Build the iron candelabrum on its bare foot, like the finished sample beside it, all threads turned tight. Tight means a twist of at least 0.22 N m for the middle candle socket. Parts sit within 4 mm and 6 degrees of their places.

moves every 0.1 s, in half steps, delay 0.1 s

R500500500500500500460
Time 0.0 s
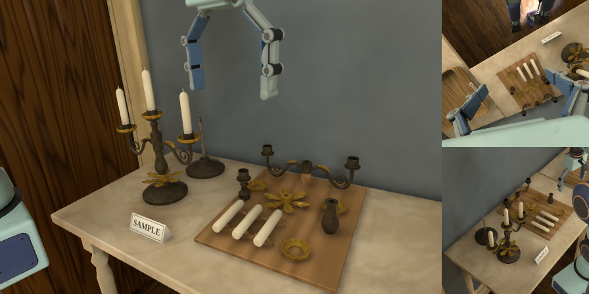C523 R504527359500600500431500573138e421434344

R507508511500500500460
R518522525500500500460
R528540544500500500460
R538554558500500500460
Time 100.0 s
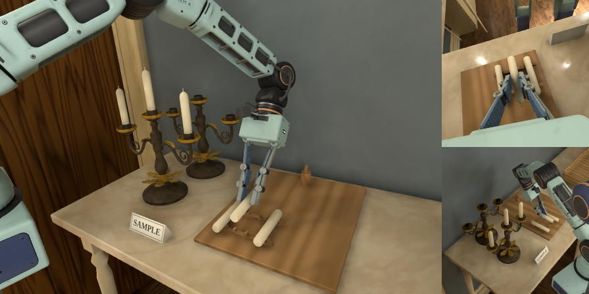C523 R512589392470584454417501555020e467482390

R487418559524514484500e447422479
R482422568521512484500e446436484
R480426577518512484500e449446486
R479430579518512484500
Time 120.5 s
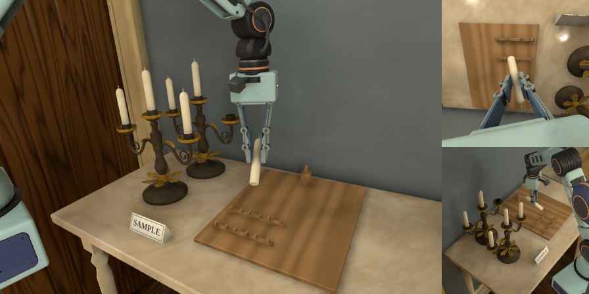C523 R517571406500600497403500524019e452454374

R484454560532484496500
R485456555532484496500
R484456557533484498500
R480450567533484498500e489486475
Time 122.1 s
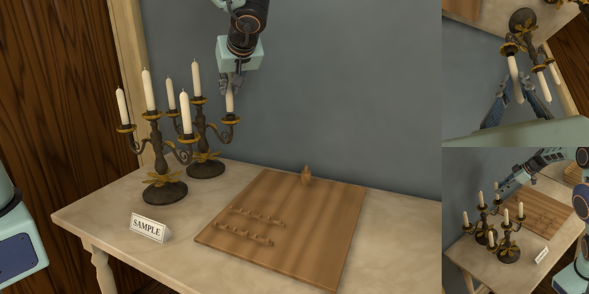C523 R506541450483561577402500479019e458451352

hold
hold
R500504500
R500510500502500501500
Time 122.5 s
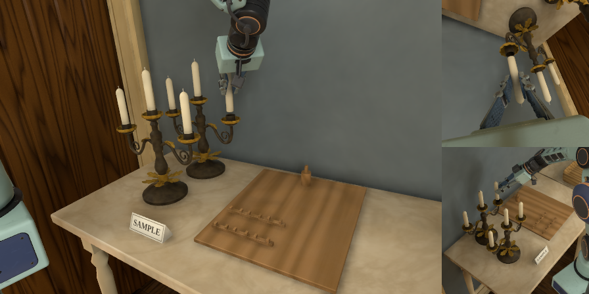C523 R505541450483561577402500479019e458451351

R500512497
R501510496
R498510499
R500512500
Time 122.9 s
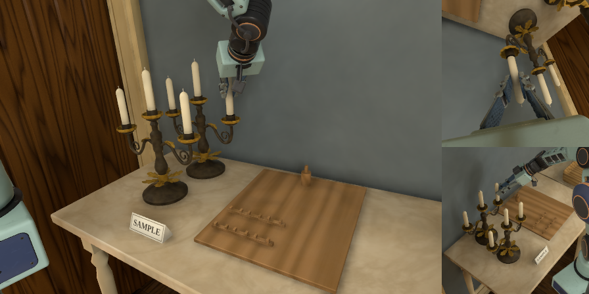C523 R505543449483561578402500479019e459452351

R500512500
R500512500
R500512500
R500514500
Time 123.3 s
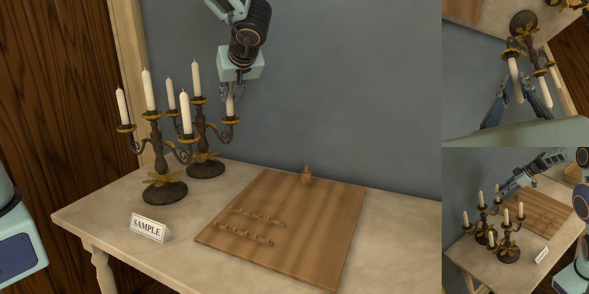C523 R505546450483561578402500479019e461453351

R500514500
R500514500
R500512500
R500512500
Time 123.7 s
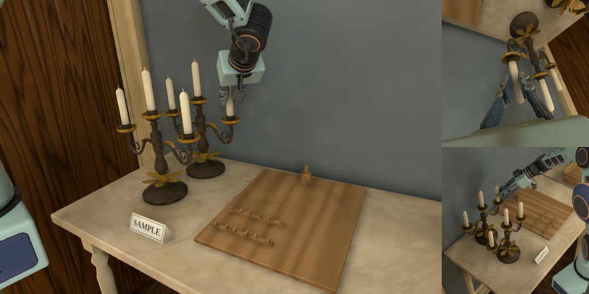C523 R505548450483560578402500479019e462454351

R500512500500500500517
hold
hold
hold
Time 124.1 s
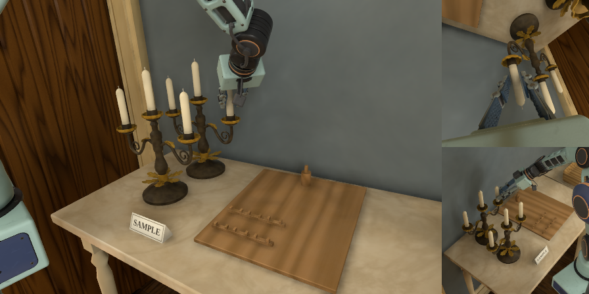C523 R505550450483560578402500479036e463455351

hold
hold
R504484480
R508466460
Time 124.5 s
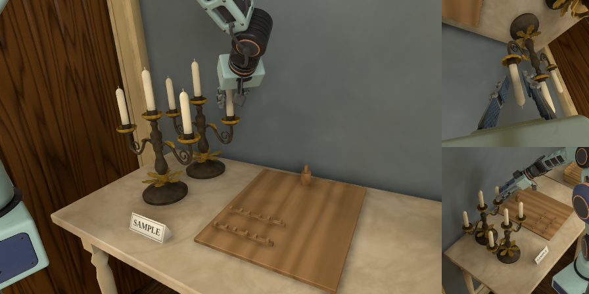C523 R505550449483560578402500479037e463455351

R509452440
R503450434
R482448431
R464450431
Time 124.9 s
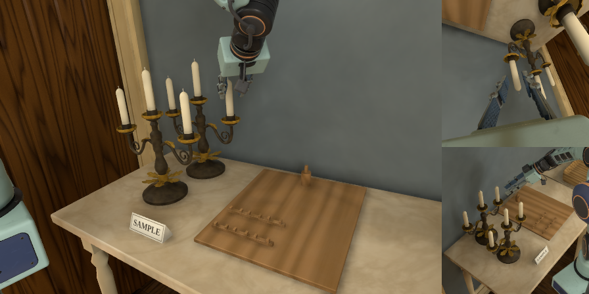C523 R506540436484561578402500479037e457449346

R459460443
R465474461
R481488482
R494496495
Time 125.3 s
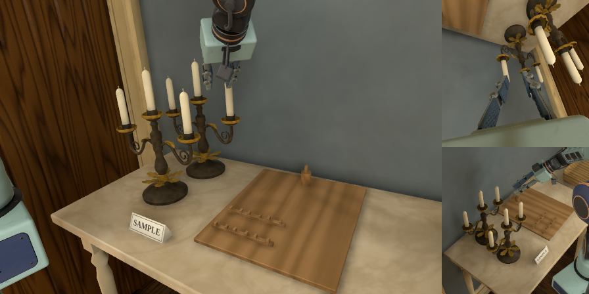C523 R498532425484561578402501479037e444441341

hold
hold
hold
hold
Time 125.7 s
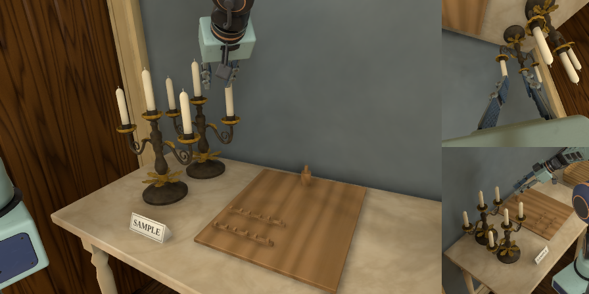C523 R498532425483561578402500479037e443441341

hold
hold
hold
hold
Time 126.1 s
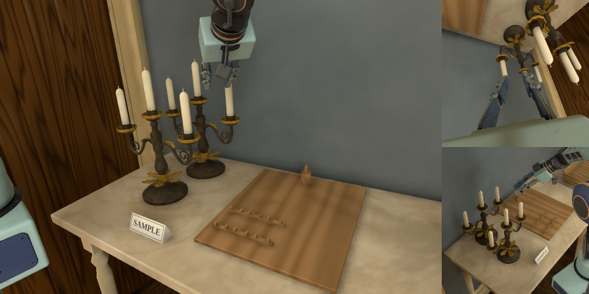C523 R498532425483561578402500479037e443441341

hold
hold
hold
hold
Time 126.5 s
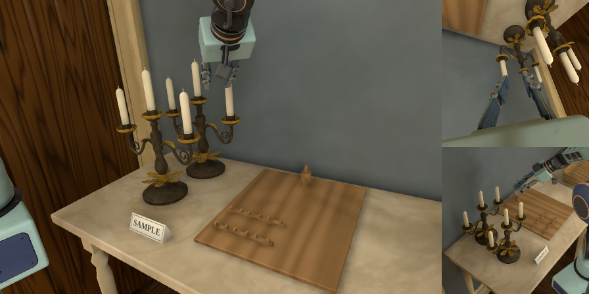C523 R498532425483561578402500479037e443441341

done
